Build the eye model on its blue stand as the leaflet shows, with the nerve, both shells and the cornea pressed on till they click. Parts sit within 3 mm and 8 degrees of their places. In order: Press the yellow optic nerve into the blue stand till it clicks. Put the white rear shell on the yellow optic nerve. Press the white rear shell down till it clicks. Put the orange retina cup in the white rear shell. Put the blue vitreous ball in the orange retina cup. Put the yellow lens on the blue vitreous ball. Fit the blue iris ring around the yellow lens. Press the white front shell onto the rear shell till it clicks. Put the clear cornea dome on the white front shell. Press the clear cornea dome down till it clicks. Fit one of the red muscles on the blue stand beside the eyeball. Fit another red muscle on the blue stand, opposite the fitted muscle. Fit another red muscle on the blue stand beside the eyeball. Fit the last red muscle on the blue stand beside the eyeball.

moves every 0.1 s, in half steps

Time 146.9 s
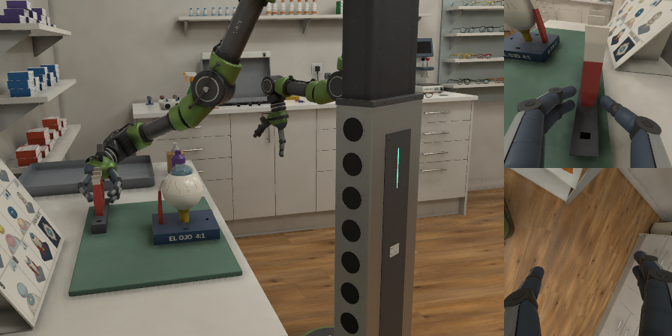C513 R515595762471591531438458566126t500425646i512574647m488574647e579534693 L395596587520547414403500477034t500526646i512475647m488475647e473527615

Lt500494500i500506500m500505500
Lt500494500i500506500m500505500
Lt500494500i500506500m500505500
Lt500494500i500506500m500505500
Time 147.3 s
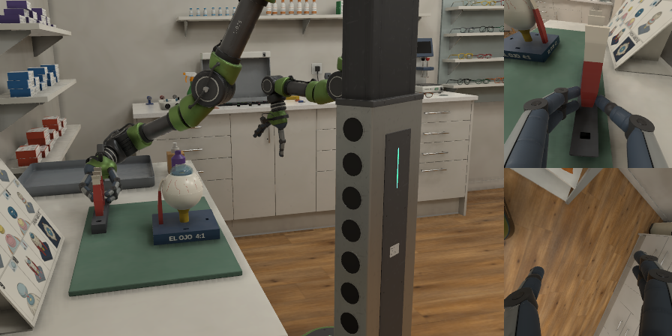C513 R515595762471591531438458566126t500425646i512574647m488574647e579534693 L395596587520547414403500477020t500518646i512482647m488481647e473527615

Lt500499500i500502500m500505500
Li500501499m500505500
Lm500505500
Lt500497499i500503499m500501500
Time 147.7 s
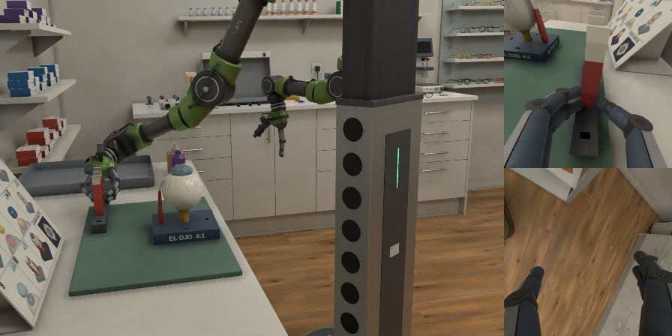C513 R515595762471591531438458566126t500425646i512574647m488574647e579534693 L395595587520547414403500477017t500518646i512483647m488485647e473527615

Lt500494498i500505499m500501499
hold
Lm500502499
Lt500496499
